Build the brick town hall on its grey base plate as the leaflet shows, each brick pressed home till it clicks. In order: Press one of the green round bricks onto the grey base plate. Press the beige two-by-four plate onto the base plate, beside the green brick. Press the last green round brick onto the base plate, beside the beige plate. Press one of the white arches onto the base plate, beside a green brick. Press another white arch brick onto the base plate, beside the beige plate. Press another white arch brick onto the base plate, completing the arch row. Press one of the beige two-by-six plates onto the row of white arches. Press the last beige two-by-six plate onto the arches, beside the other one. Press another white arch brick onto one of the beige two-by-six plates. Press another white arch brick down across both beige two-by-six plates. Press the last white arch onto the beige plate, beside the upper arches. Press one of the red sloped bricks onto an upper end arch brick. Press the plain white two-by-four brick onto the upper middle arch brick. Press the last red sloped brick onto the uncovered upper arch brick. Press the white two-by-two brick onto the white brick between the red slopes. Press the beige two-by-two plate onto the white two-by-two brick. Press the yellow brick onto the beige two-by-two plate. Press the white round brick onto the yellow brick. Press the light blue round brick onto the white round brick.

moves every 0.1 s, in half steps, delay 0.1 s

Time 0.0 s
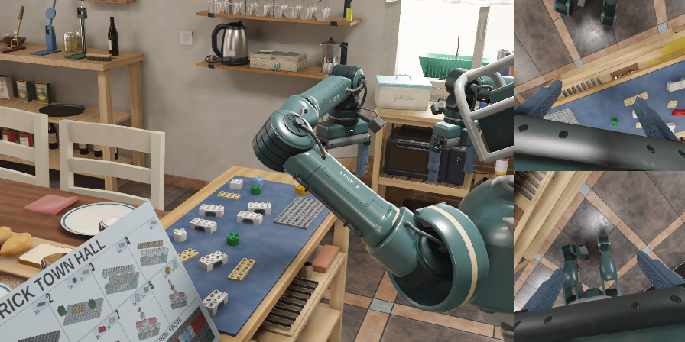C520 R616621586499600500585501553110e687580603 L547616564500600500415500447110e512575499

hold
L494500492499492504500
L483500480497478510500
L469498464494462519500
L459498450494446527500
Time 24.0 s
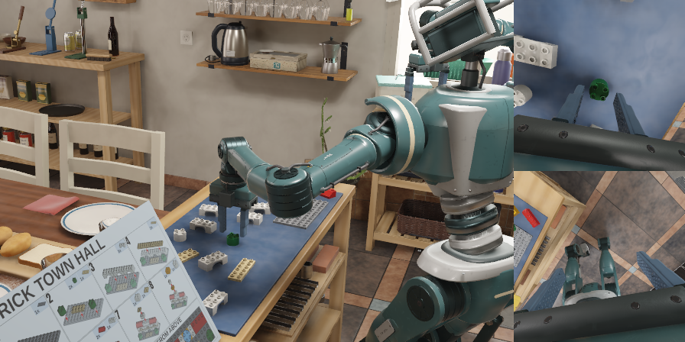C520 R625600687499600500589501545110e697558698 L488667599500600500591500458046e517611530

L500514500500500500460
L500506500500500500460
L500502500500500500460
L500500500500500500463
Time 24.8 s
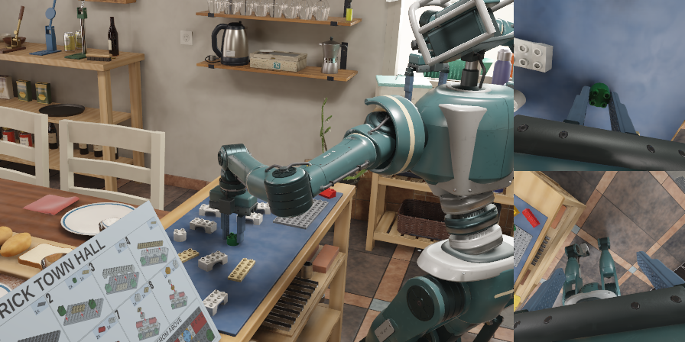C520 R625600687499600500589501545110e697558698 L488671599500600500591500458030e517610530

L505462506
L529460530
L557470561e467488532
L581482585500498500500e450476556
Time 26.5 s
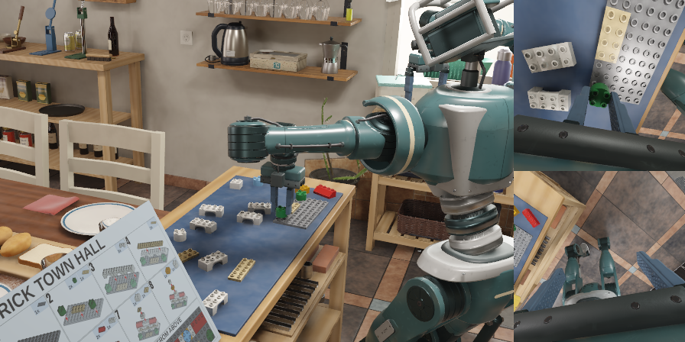C520 R625600687499600500589501545110e697558698 L520666633500600500591500460030e497595563

L499508502
L501506502
L501502504
L497500503
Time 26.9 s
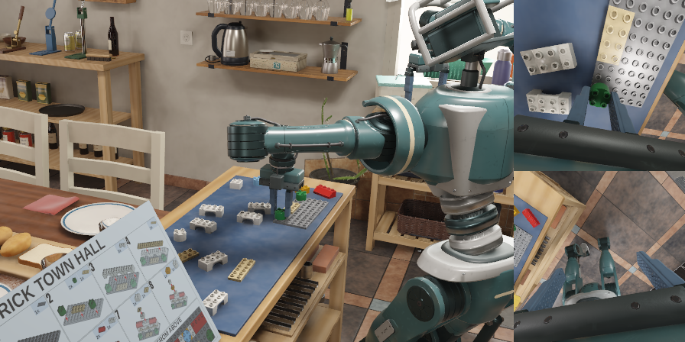C520 R625600687499600500589501545110e697558698 L519668633500600500591500459030e497595564

L494500498
L497500495
L502500494
L505500497
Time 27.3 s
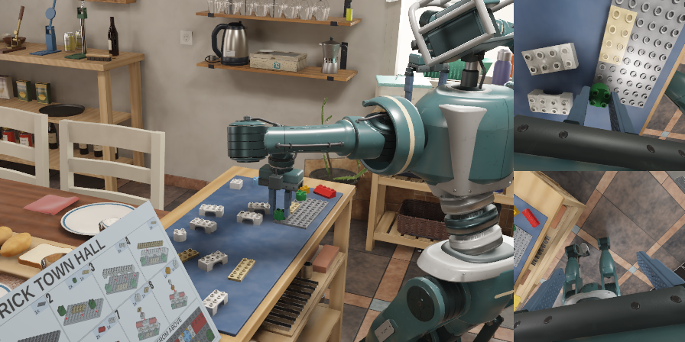C520 R625600687499600500589501545110e697558698 L519668633500600500591500460030e497595563

L506500500
L503500503
L499502504
L498506501
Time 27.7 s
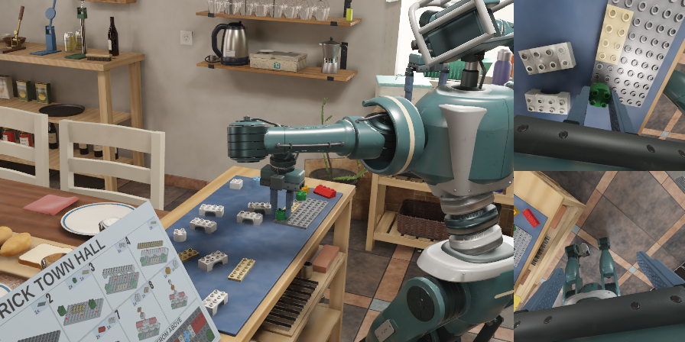C520 R625600687499600500589501545110e697558698 L520668633500600500591500459030e497595564

L496512499
L496518499
L497520497
L497518497
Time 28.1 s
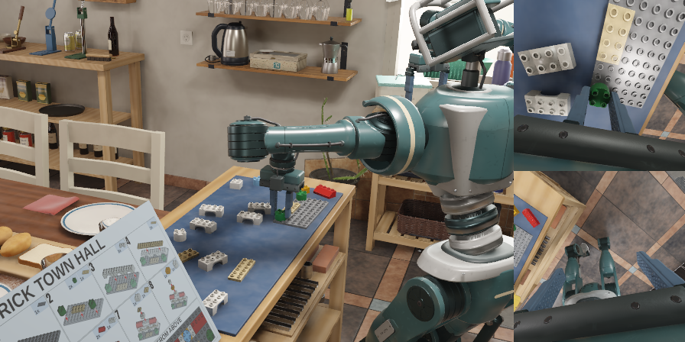C520 R625599686499600500589501545110e697558698 L519669633500600500591500459030e497595564

hold
hold
L496506499
L498498499498498499510
L498496499498498499508
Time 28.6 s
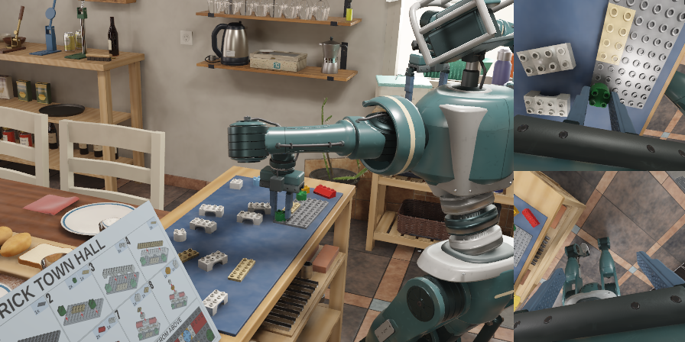C520 R625600687499600500589501545110e697558698 L519669633500600501591500459030e497595564

hold
hold
L500496500
L499480502
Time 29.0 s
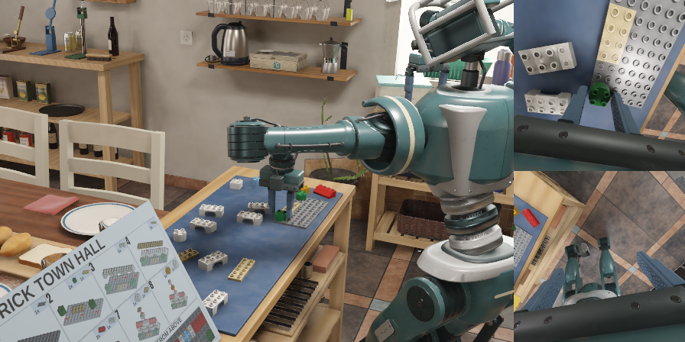C520 R625599687499600500589501545110e697558698 L519669633500600500592500460038e497595564

L499462504500504500503
L490462512500524500500
L481472521500546500504
L472482529500564500500
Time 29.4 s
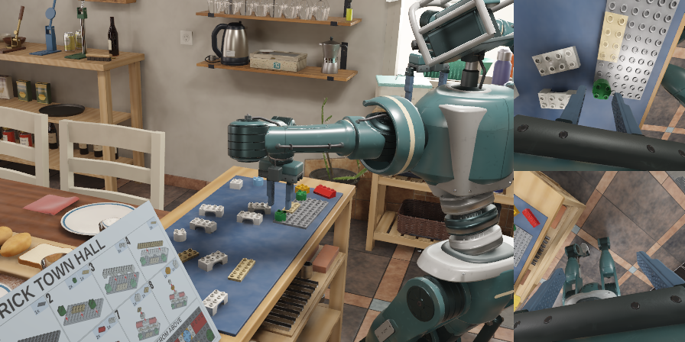C520 R625599687499600500589501545110e697558698 L518662635500600500587500450043e497595563

L469490534500574500503
L466496538500580500500
L468500538502580501500
L468502536502578501500e496488528
